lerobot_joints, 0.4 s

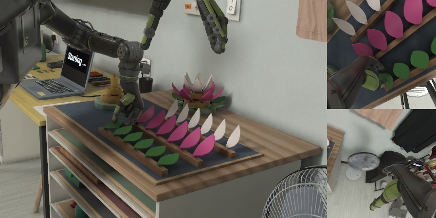R joints 80 79 -43 114 -98 93 -149, 422 -380 386, 0 -1 -100, 100 0 0, 96, tips 15 -12 123, 21 106 124, 4 106 125, -13 107 122, -28 104 102. L joints 38 59 -59 120 63 -89 83, 313 221 43, -56 -31 -77, -67 -38 64, 20, tips 15 -30 125, 23 -64 126, 6 -65 125, -10 -40 66, -22 -39 60. Torso joints 455. Base. Camera 334 -1085 493, 9 95 -29, 100 -8 4
{"right_j1.pos": 79.7, "right_j2.pos": 79.0, "right_j3.pos": -43.4, "right_j4.pos": 114.0, "right_j5.pos": -97.8, "right_j6.pos": 93.1, "right_j7.pos": -148.9, "right_grip.pos": 100, "right_thumb_x.pos": 14.9, "right_thumb_y.pos": -12.0, "right_thumb_z.pos": 123.1, "right_index_x.pos": 21.1, "right_index_y.pos": 105.6, "right_index_z.pos": 124.2, "right_middle_x.pos": 3.9, "right_middle_y.pos": 106.3, "right_middle_z.pos": 125.3, "right_ring_x.pos": -12.5, "right_ring_y.pos": 106.7, "right_ring_z.pos": 121.6, "right_little_x.pos": -28.2, "right_little_y.pos": 104.4, "right_little_z.pos": 102.2, "left_j1.pos": 37.5, "left_j2.pos": 58.7, "left_j3.pos": -58.8, "left_j4.pos": 119.7, "left_j5.pos": 63.4, "left_j6.pos": -89.1, "left_j7.pos": 83.1, "left_grip.pos": 21, "left_thumb_x.pos": 15.0, "left_thumb_y.pos": -29.5, "left_thumb_z.pos": 124.6, "left_index_x.pos": 23.5, "left_index_y.pos": -64.4, "left_index_z.pos": 125.9, "left_middle_x.pos": 6.1, "left_middle_y.pos": -64.7, "left_middle_z.pos": 125.1, "left_ring_x.pos": -10.0, "left_ring_y.pos": -40.0, "left_ring_z.pos": 66.2, "left_little_x.pos": -21.6, "left_little_y.pos": -39.3, "left_little_z.pos": 59.6, "t1.pos": 455.4, "forward.pos": 0.0, "left.pos": 0.0, "turn_left.pos": 0.0}

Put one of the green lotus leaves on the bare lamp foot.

{"right_j1.pos": 79.7, "right_j2.pos": 79.0, "right_j3.pos": -43.4, "right_j4.pos": 114.0, "right_j5.pos": -97.8, "right_j6.pos": 93.1, "right_j7.pos": -148.9, "right_grip.pos": 100, "right_thumb_x.pos": 14.9, "right_thumb_y.pos": -12.0, "right_thumb_z.pos": 123.1, "right_index_x.pos": 21.1, "right_index_y.pos": 105.6, "right_index_z.pos": 124.3, "right_middle_x.pos": 3.9, "right_middle_y.pos": 106.3, "right_middle_z.pos": 125.3, "right_ring_x.pos": -12.6, "right_ring_y.pos": 106.7, "right_ring_z.pos": 121.6, "right_little_x.pos": -28.2, "right_little_y.pos": 104.3, "right_little_z.pos": 102.2, "left_j1.pos": 37.7, "left_j2.pos": 58.5, "left_j3.pos": -58.3, "left_j4.pos": 117.7, "left_j5.pos": 66.1, "left_j6.pos": -88.9, "left_j7.pos": 81.1, "left_grip.pos": 2, "left_thumb_x.pos": 15.1, "left_thumb_y.pos": -38.6, "left_thumb_z.pos": 124.7, "left_index_x.pos": 23.6, "left_index_y.pos": -52.4, "left_index_z.pos": 125.1, "left_middle_x.pos": 6.1, "left_middle_y.pos": -56.0, "left_middle_z.pos": 125.2, "left_ring_x.pos": -10.0, "left_ring_y.pos": -40.6, "left_ring_z.pos": 66.1, "left_little_x.pos": -21.2, "left_little_y.pos": -39.3, "left_little_z.pos": 59.5, "t1.pos": 455.4, "forward.pos": -0.1, "left.pos": 0.0, "turn_left.pos": 0.0}
